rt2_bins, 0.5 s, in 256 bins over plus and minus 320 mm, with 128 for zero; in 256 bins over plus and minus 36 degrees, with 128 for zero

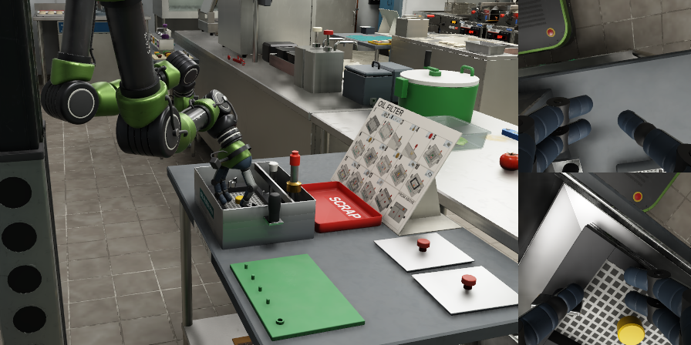R 372 90 87, -1 -2 -100, -64 77 -1, 35, tips 0 -27 145, 12 25 147, -12 25 146. L 311 412 156, 0 0 -100, 26 97 0, 22, tips 0 20 146, 12 -19 146, -12 -19 146. Base. Camera -10 -1246 650, 30 89 -33, 95 -31 2

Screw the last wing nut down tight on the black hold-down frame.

0 137 118 128 128 128 128 187 128 128 128 128 128 128 128 128 128 129 128 128 128 128 128 210 128 128 128 128 128 128 128 128 128 128 128 128
